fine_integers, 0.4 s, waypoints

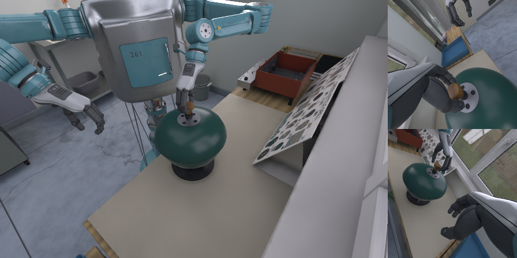R 480 -240 1141, -1 0 -100, 52 85 0, 39, tips 15 20 125, 24 73 125, 6 74 125. L 451 59 1104, 0 1 -100, -75 66 1, 47, tips 15 -16 124, 24 -78 125, 7 -77 125. Base. Camera 962 -100 1492, -69 24 -68, 37 93 -5
48041,-23987,114143,-8530,-30152,-27,3859,1534,2005,12462,2421,7339,12524,617,7389,12536,45091,5925,110435,-12975,28589,123,4678,1498,-1565,12430,2358,-7751,12534,658,-7735,12480,0,0,0

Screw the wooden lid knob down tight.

48065,-24000,114179,-8530,-30154,-30,3851,1548,2056,12462,2418,7345,12522,614,7395,12532,45403,5727,110565,-21785,22673,-27,3401,1507,-2269,12435,2383,-7015,12536,656,-7133,12480,-2,12,1
